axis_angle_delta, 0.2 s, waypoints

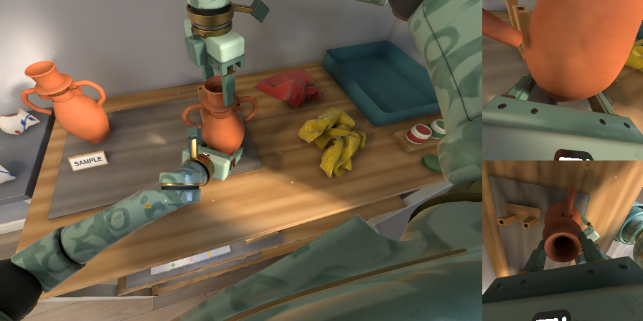R 497 -151 214, 0 0 -100, -98 -20 0, 58. L 489 -143 35, 59 -66 -46, -74 -67 1, 88. Base. Camera 157 -32 491, 49 -25 -84, -45 -89 0

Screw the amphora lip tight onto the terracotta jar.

right position: 0.0 0.0 0.0; rotation: -0.01 -0.03 -1.00 1.1; gripper: 8.5
left position: 0.1 0.1 0.1; rotation: 0.02 0.03 1.00 1.0; gripper: 10.4
base: 0.0 0.0 0.0
